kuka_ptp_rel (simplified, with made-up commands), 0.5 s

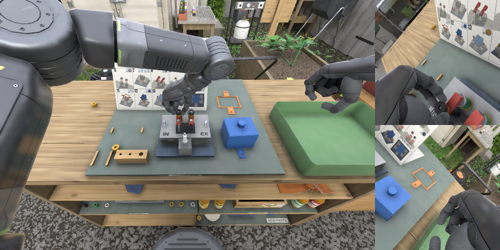R joints 145 80 -115 121 95 -77 27, 369 -327 248, 0 -1 -100, 97 26 0, 9, tips 17 29 107, 18 64 108, 6 44 74, -10 40 66, -21 39 59. L joints 118 0 -114 81 98 -103 142, 462 27 146, -1 0 -100, -32 -95 0, 14, tips 16 -31 124, 24 -60 125, 6 -61 125, -10 -40 63, -21 -39 57. Torso joints 272. Base. Head 0 45. Camera 71 -5 495, 68 0 -73, 0 -100 0

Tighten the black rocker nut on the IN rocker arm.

R: PTP_REL {A1 -0.04, A2 0.00, A3 -0.03, A4 -0.10, A5 0.00, A6 0.05, A7 -0.10}
R: GRIP(9.2)
L: PTP_REL {A1 0.60, A2 18.36, A3 3.12, A4 23.45, A5 -22.57, A6 26.74, A7 -42.92}
L: GRIP(0.1)
L: SET_thumb({thumb_x -0.6, thumb_y -4.7, thumb_z -2.1})
L: SET_index({index_x -0.7, index_y 2.4, index_z -0.9})
L: SET_middle({middle_x 0.0, middle_y 2.0, middle_z -0.7})
L: SET_ring({ring_x 0.2, ring_y -0.6, ring_z -4.7})
L: SET_little({little_x 0.0, little_y -0.9, little_z -3.9})
